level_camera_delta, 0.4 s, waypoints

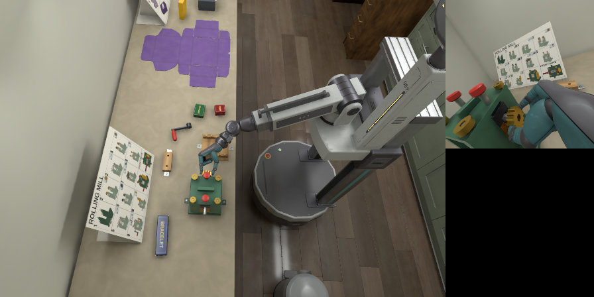R 5 1251 542, -2 44 -90, -100 3 4, 16, tips 14 20 122, 15 69 123, 7 33 70, -8 29 64, -17 31 57. Base. Camera 1370, 6 88 47, 100 -6 0

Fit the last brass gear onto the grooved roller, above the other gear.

R500500488500500500485t504524493i504476494m500500500r500500499l501500501 B500500500
